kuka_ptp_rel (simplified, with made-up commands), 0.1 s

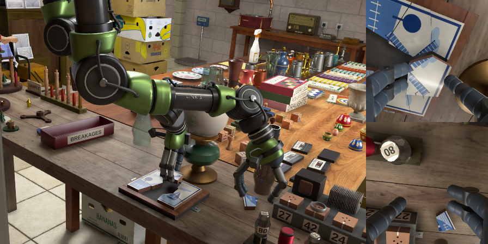R joints 13 -1 86 -31 -58 -126, 481 -363 893, 0 0 -100, -55 83 0, 54, tips 0 -36 145, 12 35 146, -12 35 147. L joints -53 14 58 -42 -75 -79, 403 -92 836, 0 0 -100, 82 57 0, 46, tips 0 31 145, 12 -31 147, -12 -32 147. Torso joints 816. Base. Camera -172 -964 1380, 53 78 -34, 84 -53 9

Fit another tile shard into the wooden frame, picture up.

R: GRIP(53.9)
L: PTP_REL {A1 -0.29, A2 0.27, A3 -0.75, A4 -0.55, A5 -0.08, A6 0.54}
L: GRIP(31.0)
